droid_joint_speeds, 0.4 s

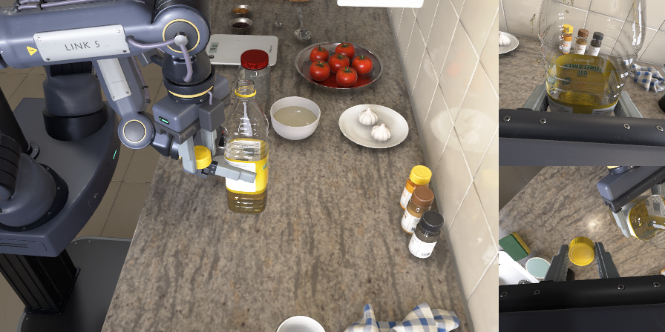R joints -9 19 2 71 -20 93 -140, 480 -245 262, 0 0 -100, 51 86 0, 35. L joints -56 54 -10 101 59 -53 -29, 549 -128 135, 97 -8 -25, -5 -99 15, 72. Torso joints 523. Camera 613 -746 746, -8 70 -71, 100 9 -2

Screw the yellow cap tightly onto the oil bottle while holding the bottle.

[-0.09, 0.13, 0.12, -0.37, -0.04, 0.29, -0.40, 1.00, -0.07, 0.09, -0.02, 0.07, -0.06, -0.03, -0.13, 0.39, 0.000]
